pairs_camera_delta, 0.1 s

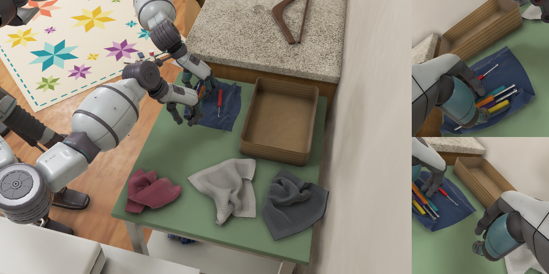R -70 -60 1334, 1 65 76, 99 -12 9, 13, tips 22 41 153, 30 75 154, 6 75 154. L -29 -167 1511, 0 65 76, -98 -16 13, 29, tips 21 -33 154, 30 -81 155, 5 -82 155. Camera 1079, -1 -65 -76

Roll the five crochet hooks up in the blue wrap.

R: position x=+0 y=+0 z=+0 grip=-1 thumb thumb_x=+0 thumb_y=+0 thumb_z=+0 index index_x=+0 index_y=+0 index_z=+0 middle middle_x=+0 middle_y=-1 middle_z=+0 | L: position x=+0 y=-5 z=-6 grip=-1 thumb thumb_x=+0 thumb_y=-1 thumb_z=+0 index index_x=+0 index_y=+0 index_z=+0 middle middle_x=+0 middle_y=+0 middle_z=+0
